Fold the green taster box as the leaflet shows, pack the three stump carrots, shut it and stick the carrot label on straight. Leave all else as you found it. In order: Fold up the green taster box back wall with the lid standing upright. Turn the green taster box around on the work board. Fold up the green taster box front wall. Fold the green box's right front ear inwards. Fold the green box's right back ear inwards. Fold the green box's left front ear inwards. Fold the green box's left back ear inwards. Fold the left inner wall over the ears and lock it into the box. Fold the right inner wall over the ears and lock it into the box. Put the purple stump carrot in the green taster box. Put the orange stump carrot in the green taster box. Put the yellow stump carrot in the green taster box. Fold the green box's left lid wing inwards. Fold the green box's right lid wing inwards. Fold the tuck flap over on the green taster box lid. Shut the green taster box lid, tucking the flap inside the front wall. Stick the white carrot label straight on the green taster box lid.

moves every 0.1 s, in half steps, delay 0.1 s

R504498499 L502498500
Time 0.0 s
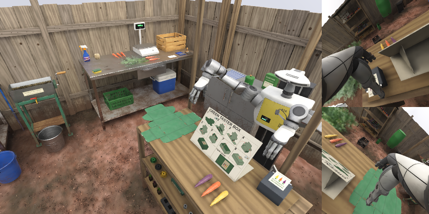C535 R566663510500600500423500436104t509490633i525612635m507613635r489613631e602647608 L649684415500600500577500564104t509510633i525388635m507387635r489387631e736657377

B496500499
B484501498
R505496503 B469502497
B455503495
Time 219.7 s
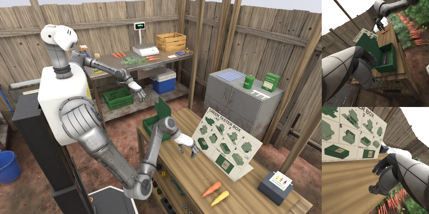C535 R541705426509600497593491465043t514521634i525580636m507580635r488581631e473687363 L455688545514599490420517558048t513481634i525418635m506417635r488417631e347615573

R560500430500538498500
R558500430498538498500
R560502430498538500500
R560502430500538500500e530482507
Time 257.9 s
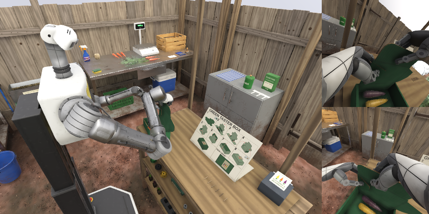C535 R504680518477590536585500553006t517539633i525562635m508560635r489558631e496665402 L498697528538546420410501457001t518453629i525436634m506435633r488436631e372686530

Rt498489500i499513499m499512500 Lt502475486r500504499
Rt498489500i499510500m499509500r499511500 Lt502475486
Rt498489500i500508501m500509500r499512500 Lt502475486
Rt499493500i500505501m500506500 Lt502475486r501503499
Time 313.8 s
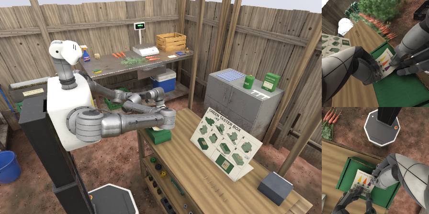C535 R483713500580559513444580479000t517542634i524556636m506552634r489552631e505646434 L499714504494599512457487589015t516466634i524435634m507434635r488433631e414683547

Rt495515495 Li501497502m500498501
Rt495515495 Li501496502
R502500498t497507498i500497499 L498508502498500502500m500498501
R504494499t500500499i500499500m499500500 L498508502491500506500i501494501
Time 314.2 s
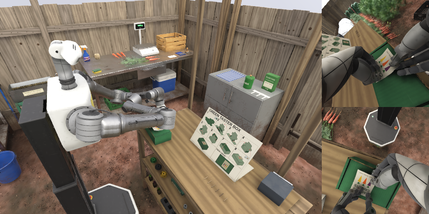C535 R483713500580559513444580479000t517542634i524556636m506552634r489552631e505646434 L500714504495599512457487589014t516466634i525436635m506434635r488433631e414683547

R506492499t500499500i500501500 L499508504485500509500i501494502
R506490499m500500499r500501500 L499508504483500509500i501493502m500497502
R506490499505498507500t500501500 L499508504483500509500
R506492497512494518500t500501500 L499508504483498509500
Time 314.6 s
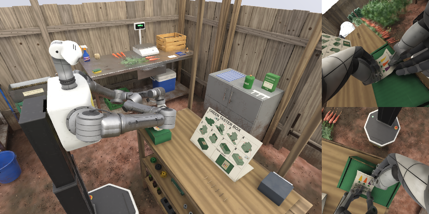C535 R484712500580559513444580478000t517540634i525557636m506553634r489552631e505645434 L500714505491600502457494590015t516466634i525434635m506435634r488433631e415683547

R509492494515492526500t500497500i500503500m500503500r500504500 L498508502487498507500m500496503
R509494492513490528500t499493499i500510500m500510500r500509500 Li499501499
R509496494510490531500t499492499i500512499m500514501 Li499503499
R509498496506490533500t499496500i500510499m500515502r500511500 Li499503499m500494504
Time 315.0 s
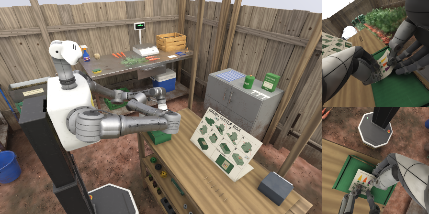C535 R484711500568570523433572482004t516538634i525560636m506556633r489556631e511645424 L500714505488599493457501590017t516466634i525430636m506435634r488433631e414683547

R509498496502490534500t500500501i500504500m500511502
R510498498500490533500m500507501 Li500501500
R510500498498490531500t500501500i500498500m500504501 Lm500493504
R508500499496490533500i500497500m500501501 Lr501499500
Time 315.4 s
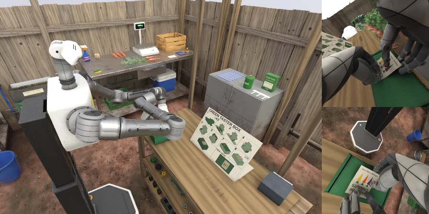C535 R486712500548583529419554478020t516534635i525570635m506571635r489566631e515646416 L500714505488599493457501590016t516466634i525433635m506435634r488433631e414683547

R502498498497492527500i500497500m500499501 Lm501492505
R493498495499496514500m500498500
R484498493m500497500 Lm501491505
R480498490m500498500 Lm500490505r499500500
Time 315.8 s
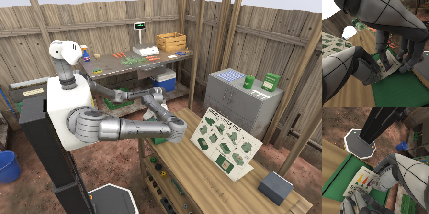C535 R486712500530591529412538473018t516535634i525567635m506570636r489567631e515647413 L500714505488599493457501590015t516466634i525433636m507436634r489432631e414683547

R476498490498500502500m500499500
R474498491 Lm500489505
R478498490498498502500 Lm500488505
R484500489
